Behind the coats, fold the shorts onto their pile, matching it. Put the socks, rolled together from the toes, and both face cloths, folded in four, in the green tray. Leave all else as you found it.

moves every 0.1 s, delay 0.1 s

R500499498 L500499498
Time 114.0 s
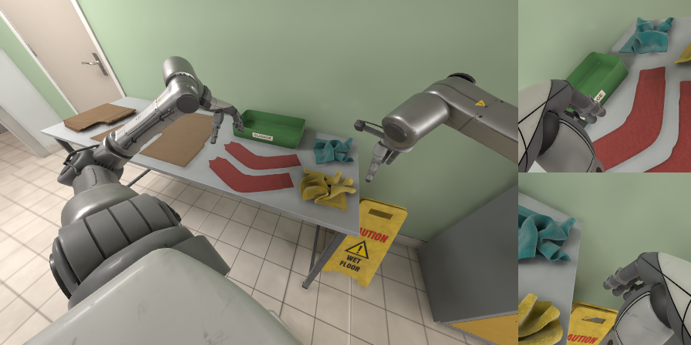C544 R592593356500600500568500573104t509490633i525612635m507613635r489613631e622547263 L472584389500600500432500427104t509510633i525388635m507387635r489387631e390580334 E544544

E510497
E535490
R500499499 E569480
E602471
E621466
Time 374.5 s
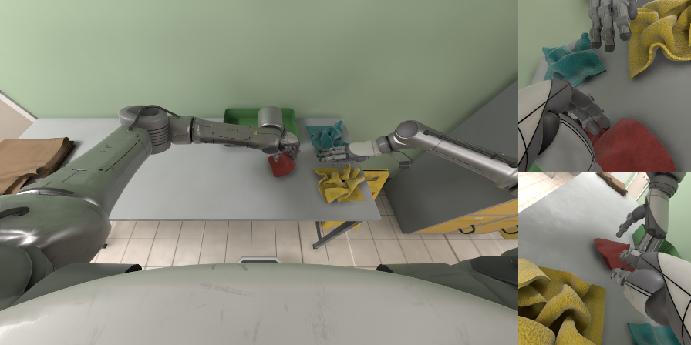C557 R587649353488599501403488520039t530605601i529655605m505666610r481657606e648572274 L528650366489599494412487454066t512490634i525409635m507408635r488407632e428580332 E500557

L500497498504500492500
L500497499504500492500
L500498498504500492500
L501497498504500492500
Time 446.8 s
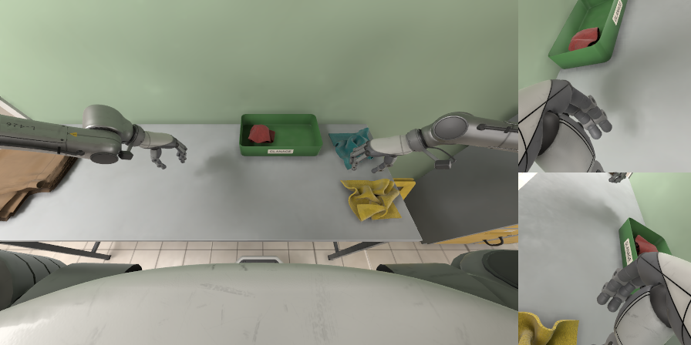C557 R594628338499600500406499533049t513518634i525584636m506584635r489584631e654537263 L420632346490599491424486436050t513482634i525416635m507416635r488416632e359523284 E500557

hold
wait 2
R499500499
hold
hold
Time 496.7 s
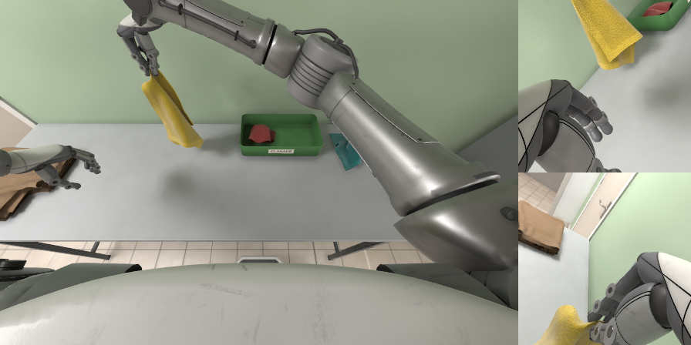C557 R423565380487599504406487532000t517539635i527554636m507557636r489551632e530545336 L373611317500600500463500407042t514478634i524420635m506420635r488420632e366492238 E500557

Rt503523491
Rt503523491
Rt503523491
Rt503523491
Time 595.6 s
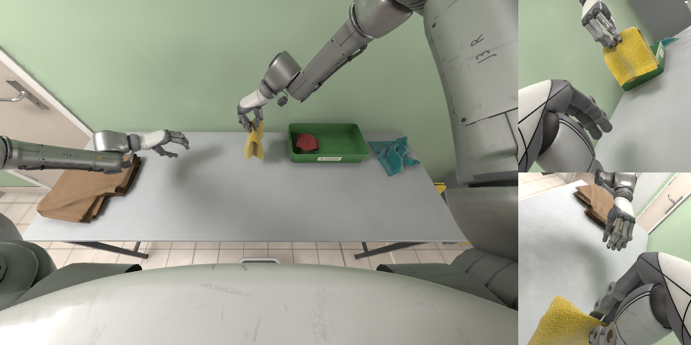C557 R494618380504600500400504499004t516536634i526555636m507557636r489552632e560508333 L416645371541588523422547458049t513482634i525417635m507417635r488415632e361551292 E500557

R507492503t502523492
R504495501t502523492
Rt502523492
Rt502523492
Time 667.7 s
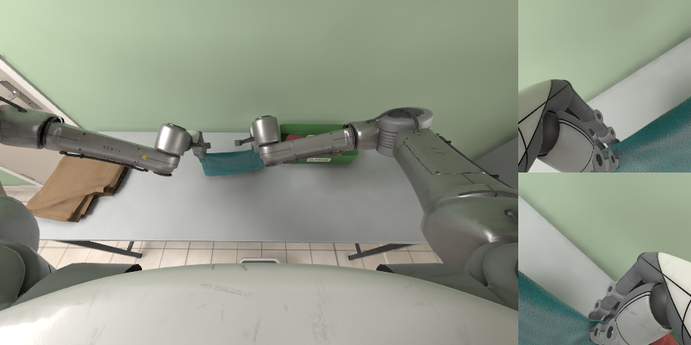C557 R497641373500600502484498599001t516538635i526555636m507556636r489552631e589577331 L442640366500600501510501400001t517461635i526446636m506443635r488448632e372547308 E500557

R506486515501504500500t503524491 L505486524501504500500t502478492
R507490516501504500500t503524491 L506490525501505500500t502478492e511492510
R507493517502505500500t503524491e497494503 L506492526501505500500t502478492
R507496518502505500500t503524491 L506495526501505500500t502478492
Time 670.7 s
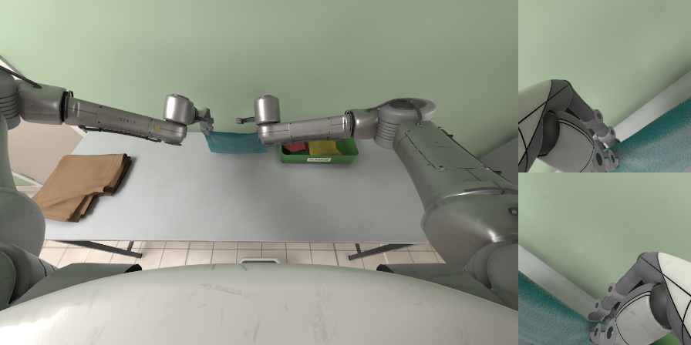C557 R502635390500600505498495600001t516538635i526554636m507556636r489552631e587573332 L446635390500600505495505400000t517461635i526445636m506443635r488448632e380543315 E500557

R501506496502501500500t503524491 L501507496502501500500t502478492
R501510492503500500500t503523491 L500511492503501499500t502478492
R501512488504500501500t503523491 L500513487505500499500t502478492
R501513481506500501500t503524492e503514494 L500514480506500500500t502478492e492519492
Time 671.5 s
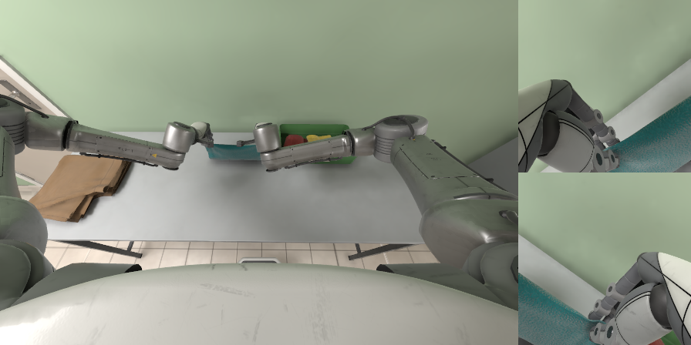C557 R502643377500598519499481598001t516538635i526555636m507556636r489552631e589583328 L446643377501598519495519402000t517460635i526445636m506442635r488448632e374556309 E500557

R501507471504500500500t503523492e502514493 L500506471504500500500t502478492
R500508471504500500500t503524491m499491496e500514493 L501508471504500500500t502478492
R501511471504500500500t503524491i496487495e499516493 L501511472504500500500t502478492
R501513473503500500500t503524491e499516492 L501513473503500500500t502478492
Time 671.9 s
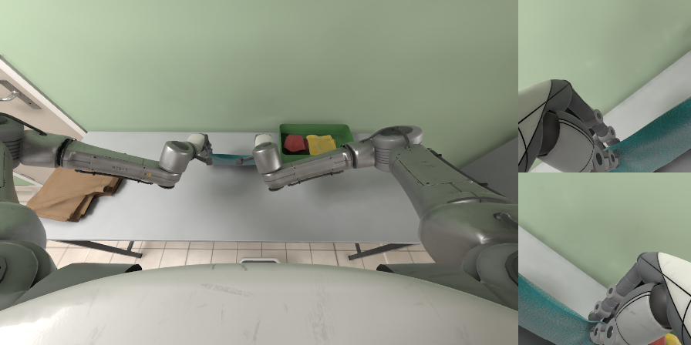C557 R502646367499597524499476597001t516538635i526554636m507556636r489552631e590588326 L446646367501597524495524403000t517460635i526445636m506442635r488448632e371560305 E500557

R501515474503500500500t503524491e498516492 L500515474503501500500t502478492m500506497
R500516476503500500500t503524491 L500516475503501500500t502478492
R500518476503500500500t503524491 L500518476503500500500t502478492
R501519477t503524491 L501519477502500499500t502478492
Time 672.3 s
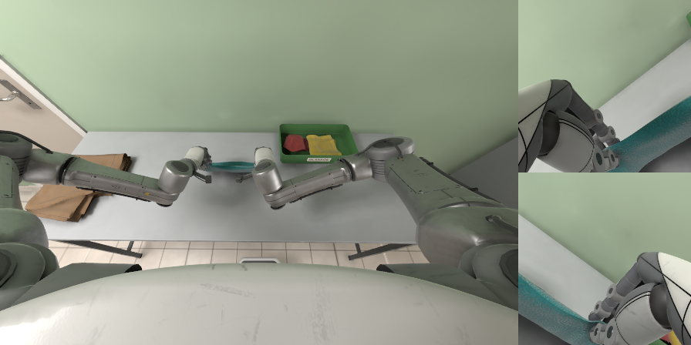C557 R502654356499596529499471596001t516538635i525554636m507556636r489552631e589597321 L445654356501596529495529405000t517460635i526445636m507442635r488448632e369570300 E500557

R501520478502500500500t503524492 L501520478502500499500t502479492
R501521479503500500500t503524492e495516491 L501521479503500500500t502479492
R501521481504501500500t503524491e494515491 L501520481504500500500t502479492
R501519484503500500500t503524491 L501519484503500500500t502478492
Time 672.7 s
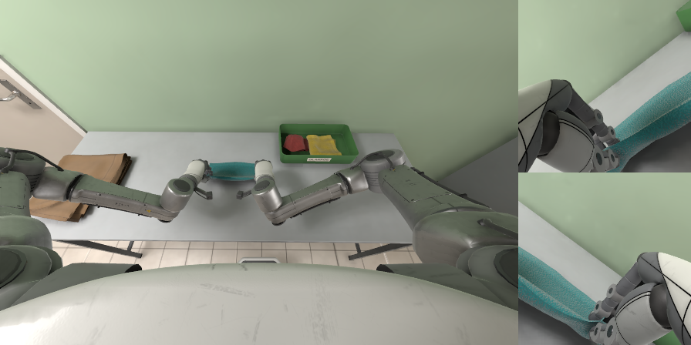C557 R502661349499595533499467595001t516538635i526554636m507556637r489552631e588602318 L446661349502595532495532406000t517460635i526445636m507442635r488448632e368576297 E500557

R501516487502500500500t503524491 L501516487502500500500t502478492e504514497
R501512490502500500500t503524491 L501512490502500500500t502479492e503510499
R501508494t503524491 L500508493t502479492
R501504497t503524491 L500504497t502479492
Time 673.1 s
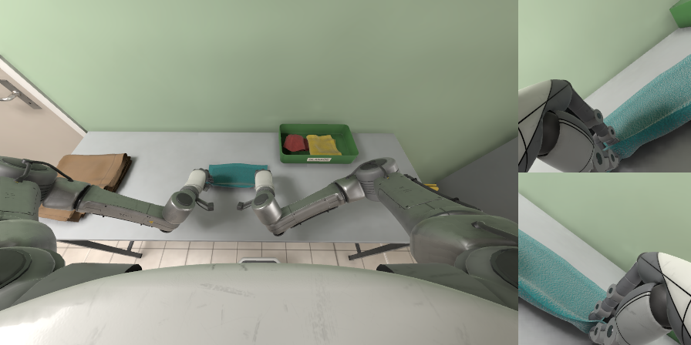C557 R502668344499593536499464593001t516538635i526555636m507556637r489552631e587608314 L446668344502593536495536407000t517460635i526445636m507442635r488448632e370583294 E500557

Rt503524491 Lt502479492
Rt503524491 Lt502479492
Rt503524491 Lt502479492
Rt503523492i496487495 L501499499t502480492i496513495m499505497
R501500497498500500500t501512495i499499499m500501498r499509501 L501499497499500501500t500491496i498502499m500497499r500491501
R501500496497500500500t498493499i500516502m500515500r499523501 L501499496497500501500t498509500i501485501m500488500r500477501
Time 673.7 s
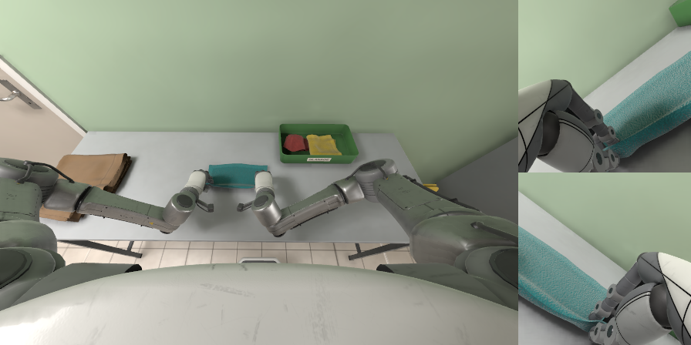C557 R502668344500593536499464593001t516538635i525555636m507556637r489552632e587608314 L446668344502593535495536407001t517460634i527445636m506442635r488448632e370584294 E500557

R501500495496500500500t497480500i501527500m500525500r500528501 L501498495496500501500t497521500i500477500m500476500r500473501
R501499495496500500500t497478500i500528499m500520500r501517499 L501498495496500500500t496524500i500475499m500479500r500483499
R501499494496500500500t498486500i500517497m500513499r501509499 L501499495496500500500t498514500i498484499r500491498
R501499494496500500500t499496499i500506498r500506499 L501499495496500500500i498493499m500496500r500494499
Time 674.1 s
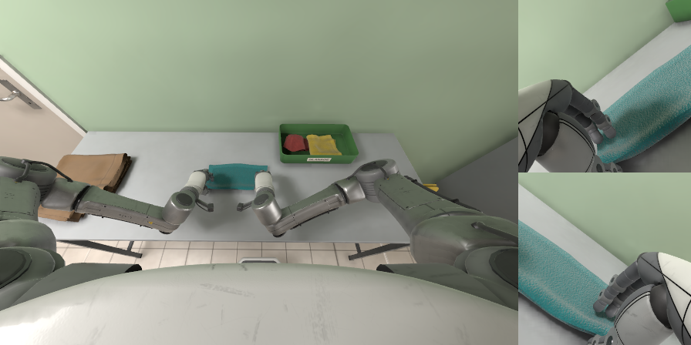C557 R502668342500595530499470595045t513519635i525581636m507580636r489579632e588608314 L446668342502595530495530405046t513481634i526420636m507418635r488421632e369582295 E500557

R500499494496500500500 L501499494495500501500
R500499495496500500500 L500499494495500501500
R501499495496500500500e501495503 L500499494496500500500
R501499495495500501500 L500499495496500500500
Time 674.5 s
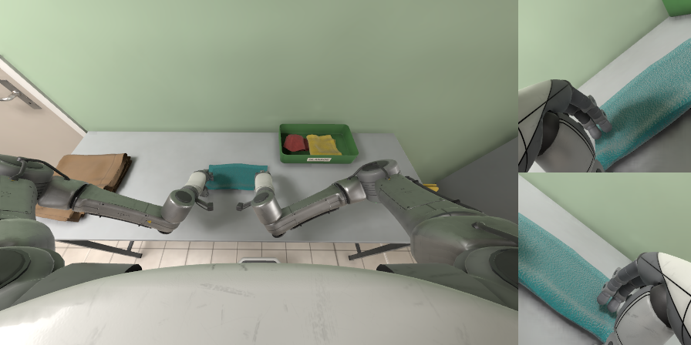C557 R502669340500597525499475597050t513518634i525584635m507584635r489584631e588608314 L446668340501597524495524403050t513483634i524416635m507416635r488416632e369580295 E500557

R500498494495500501500 L501498495496500501500
R501499494496500500500 L501498495496500501500
R501498495496500500500 L501498494496500500500
R501499494496500500500 L501498494496500500500
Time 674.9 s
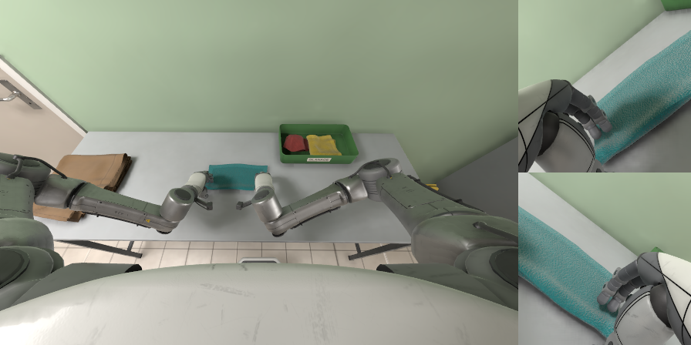C557 R502669338499598519499481598050t513518634i525584635m507584635r489585631e589607314 L446668338501598519495519402050t513483634i524416635m506416635r488416632e368579295 E500557

R501498494496500500500 L501498495496500500500
R501497495496499500500 L501497495496500501500
R501492498 L500493498497501501500e500490505
R500487500498498500500 L500488503499502500500e498486505
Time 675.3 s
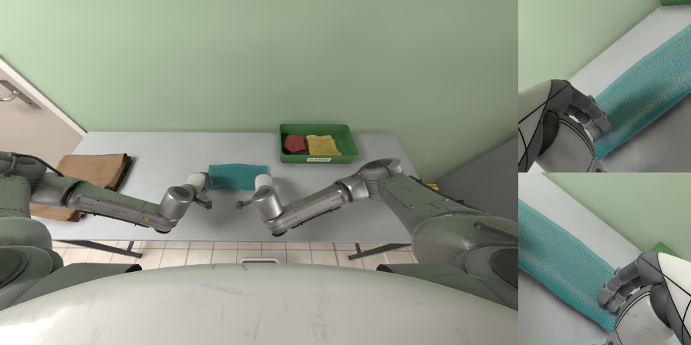C557 R502668336499599512498488599050t513518634i525584635m507584635r489585631e590606314 L446668336500599513494513401050t513483634i524416635m506416635r488416632e368576296 E500557

R499482502498495500500 L498481508500503500500e495480503
R496480504498492500500 L496477510501505500500e493477500
R494481506499487500500 L492477512502508500500
R492485507499483499500e507474515 L489481513503510499500
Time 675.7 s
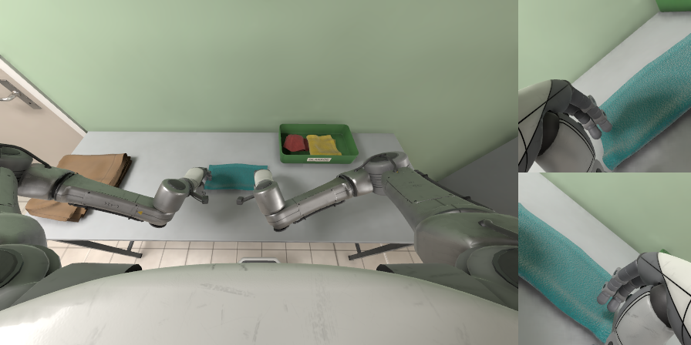C557 R500661337499600510490490599050t513518634i525584635m507584635r489585631e591600318 L444660339501599513489513401050t513483634i524416635m506416635r488416632e365567296 E500557

R491488508498482499500e507472514 L487484514503511499500
R491490508498482500500e507474512 L486486513503511499500
R491492508498481500500e507476510 L486488512504511499500
R491494508499481500500e504477510 L486490511504511499500
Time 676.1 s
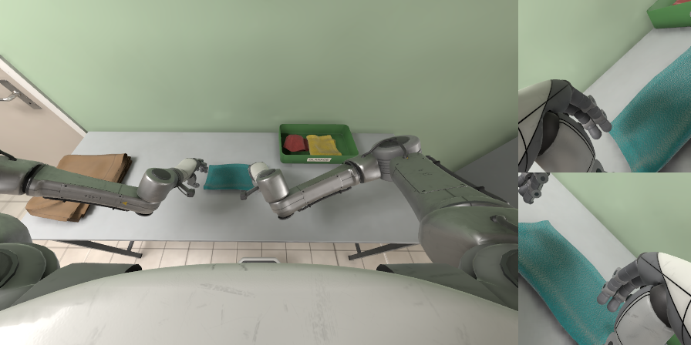C557 R496656340498600507464492593050t513518634i525584635m507584635r489585631e594589324 L438654345504599517474517405050t513483634i524416635m506416635r488416632e360558290 E500557

R491495508499482500500 L486491510504511499500
R491496507499482501500 L487492510504511498500
R491496507499481501500 L488493511504511498500
R492497508499481500500 L488493511503512498500
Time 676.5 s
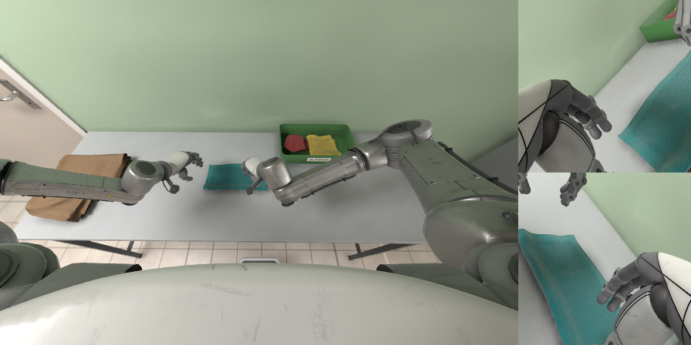C557 R492655344496600505441494580050t513518634i525584635m507584635r489585631e595581327 L433651350509597521459523412050t513483634i524416635m506416635r488416632e356555283 E500557

R492499508499481500500e497479509 L489493511503512497500
R492500507499482500500e494478510 L491494511503512497500
R493499506500484500500 L491496510503511498500
R493499506500486500500 L491496509503510498500
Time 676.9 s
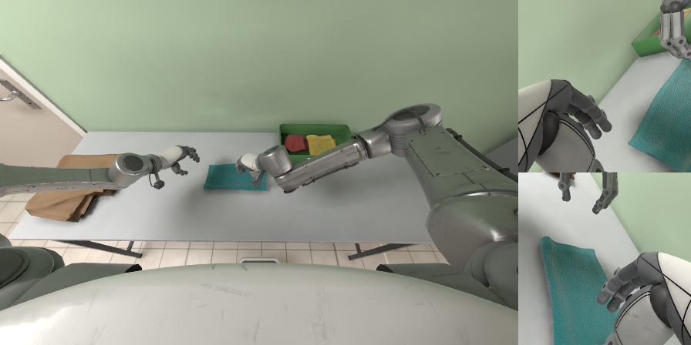C557 R489655346496600503423495564050t513518634i525584635m507584635r489585631e594574330 L429649355515596523447528420050t513483634i524416635m506416635r488416632e353558277 E500557

R493499506500485500500 L489496510502510498500
R492499506500483500500 L488494512503511497500
R491499508499482500500 L488493514504512496500
R491499510499482500500 L488494516504513496500
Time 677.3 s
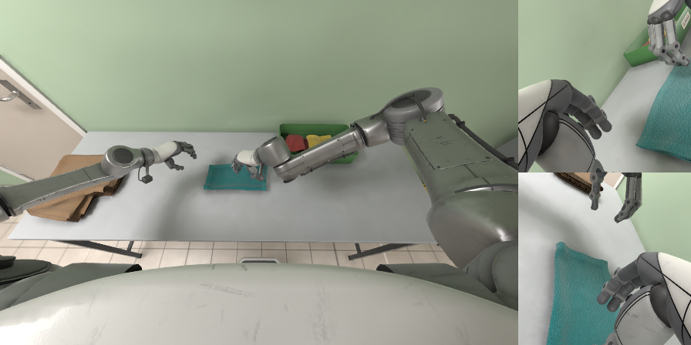C557 R485655349496600502411496545050t513518634i525584635m507584635r489585631e590567333 L425647359522595523436532430050t513483634i524416635m506416635r488416632e354578263 E500557

R490498510500482500500 L488494517504513496500
R490499509500482499500 L489495516503513496500
R491499508500483499500 L490496514503513496500
R492498508500485500500 L492496513503511497500
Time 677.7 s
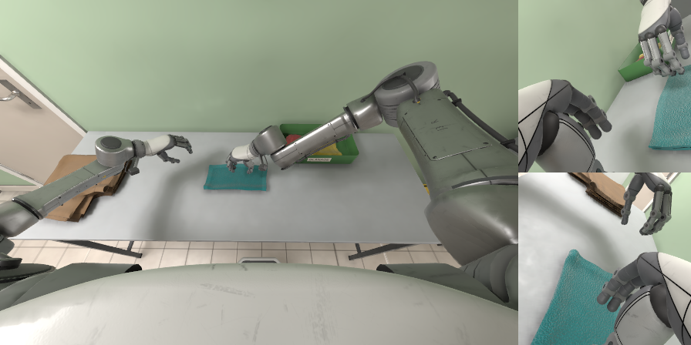C557 R481655353497600500402497520050t513518634i525584635m507584635r489585631e580556338 L420646366532592523426539445050t513483634i524416635m506416635r488416632e358591263 E500557

R494498506500488500500 L494497510502508498500
R496498503500491500500 L497498507502506499500
R498499501500494500500 L498498504501504499500
L500498501
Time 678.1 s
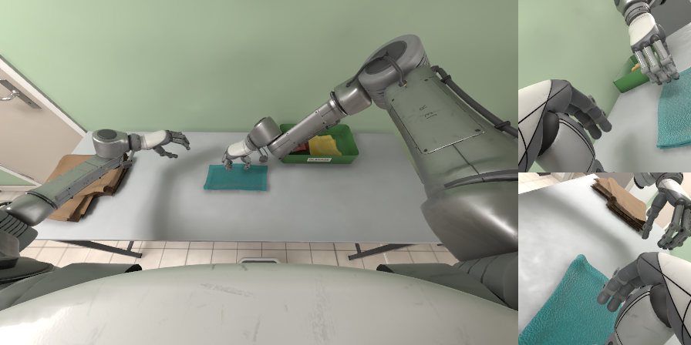C557 R478654356497600500400497501050t513518634i525584635m507584635r489585631e568547340 L417645370539590521421544457050t513483634i524416635m506416635r488416632e363595269 E500557

hold
hold
hold
hold
R499502499
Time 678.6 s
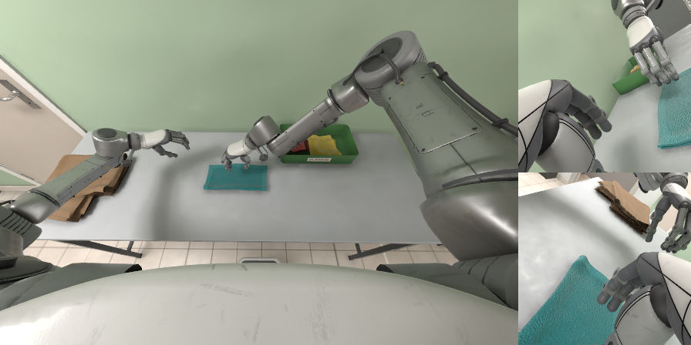C557 R478655356497600500400497500050t513518634i525584635m507584635r489585631e567547340 L416645371539590521421544458050t513483634i524416635m506416635r488416632e363595270 E500557

R498505499
R497508498500500499500
R497512498
R496516498501501499500
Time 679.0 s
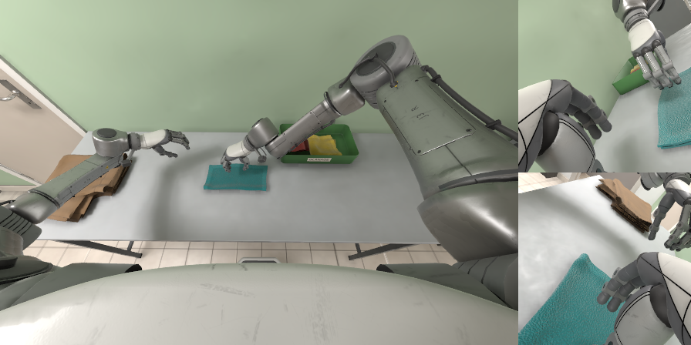C557 R476658356498600499400498500050t513518634i525584635m507584635r489585631e565549340 L416645371539590521421544458050t513483634i524416635m506416635r488416632e363595270 E500557

R496519498
R498517499500500499500
R500515499
R500511499
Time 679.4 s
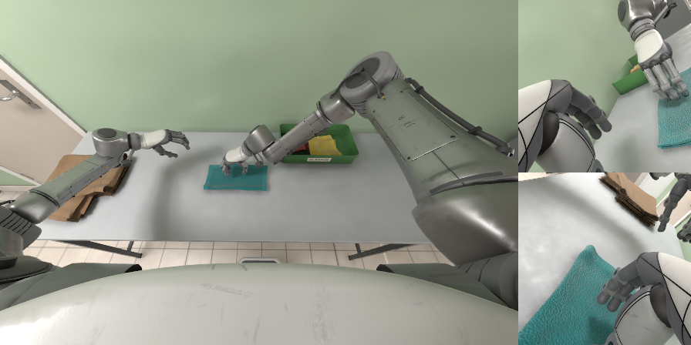C557 R475666356499600499400499500050t513518634i525584635m507584635r489585631e562555340 L416645371539590521421544458050t513483634i524416635m506416635r488416632e363595270 E500557

R501508499501500500500
hold
hold
hold
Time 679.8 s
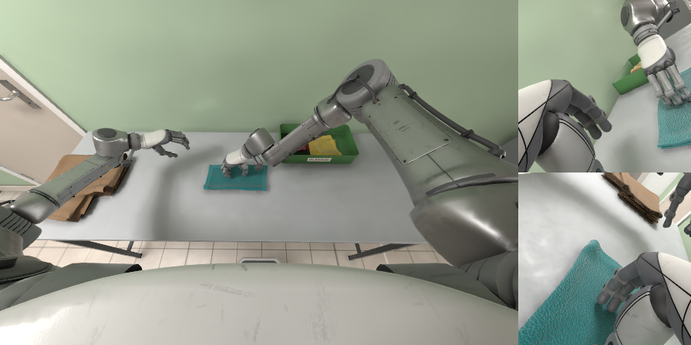C557 R475668356499600500400499500050t513518634i525584635m507584635r489585631e562558339 L416645371539590521421544458050t513483634i524416635m506416635r488416632e363595270 E500557

R500500499
R501501499
R501502499
R501502499
R501502498
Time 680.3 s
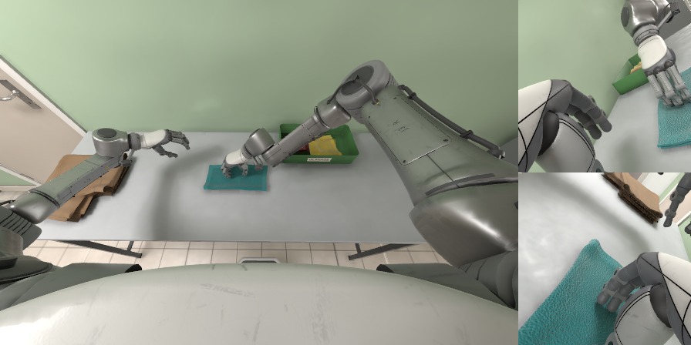C557 R475668356499600500400499500050t513518634i525584635m507584635r489585631e562558339 L416645371539590521421544458050t513483634i524416635m506416635r488416632e363595270 E500557

R501501498
R501502499
R501502499
R501503499
